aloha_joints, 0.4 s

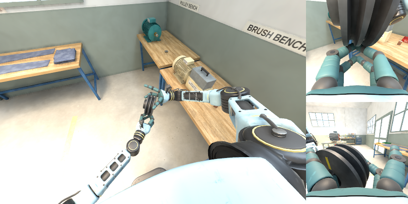R joints 57 50 -96 68 19 74 135, 503 -148 1137, 14 97 21, 99 -14 1, 112, tips 19 -94 114, 19 80 125, -19 16 130, -19 -27 130. L joints 9 11 -62 87 102 17 5, 448 -138 1019, 73 -67 -14, -68 -73 1, 0, tips 18 2 129, 19 -7 130, -19 -5 130, -19 5 130. Torso joints 903. Base. Head -22 52. Camera 128 -32 1596, 57 -23 -79, -38 -93 0
[0.163, 0.198, -1.086, 1.515, 1.777, 0.296, 0.082, 0.00, 0.018, 0.002, 0.129, 0.019, -0.007, 0.130, -0.019, -0.005, 0.130, -0.019, 0.005, 0.130, 0.989, 0.869, -1.670, 1.191, 0.328, 1.285, 2.358, 1.00, 0.019, -0.094, 0.114, 0.019, 0.080, 0.125, -0.019, 0.016, 0.130, -0.019, -0.027, 0.130, 0.903, 0.000, 0.000, 0.000, -0.387, 0.907]

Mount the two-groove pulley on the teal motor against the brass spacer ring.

[0.159, 0.201, -1.088, 1.523, 1.779, 0.299, 0.075, 0.00, 0.019, -0.017, 0.118, 0.019, 0.023, 0.110, -0.019, 0.026, 0.109, -0.019, -0.025, 0.110, 0.991, 0.885, -1.670, 1.226, 0.335, 1.263, 2.365, 1.00, 0.019, -0.092, 0.115, 0.019, 0.080, 0.125, -0.019, 0.014, 0.128, -0.019, -0.031, 0.131, 0.904, 0.100, -0.003, -0.007, -0.387, 0.907]
